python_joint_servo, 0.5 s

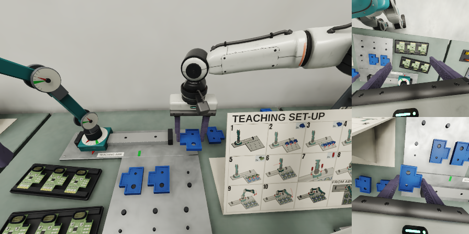R joints 110 37 -114 100 103 -76 76, 468 -178 107, 0 -1 -100, 30 95 -1, 71. L joints 128 58 -94 112 -60 107 -122, 360 260 309, 0 0 -100, 0 100 0, 128. Torso joints 383. Base. Head -18 41. Camera 150 -25 509, 72 -23 -66, -30 -95 0
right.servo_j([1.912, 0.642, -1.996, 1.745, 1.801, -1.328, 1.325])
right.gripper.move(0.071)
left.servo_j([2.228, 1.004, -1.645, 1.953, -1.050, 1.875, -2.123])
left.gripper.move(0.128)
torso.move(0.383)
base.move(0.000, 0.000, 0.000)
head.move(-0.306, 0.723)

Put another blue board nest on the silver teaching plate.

right.servo_j([1.862, 0.596, -2.059, 2.026, 1.653, -1.183, 1.624])
right.gripper.move(0.061)
left.servo_j([2.230, 1.003, -1.644, 1.949, -1.048, 1.878, -2.124])
torso.move(0.381)
head.move(-0.308, 0.721)
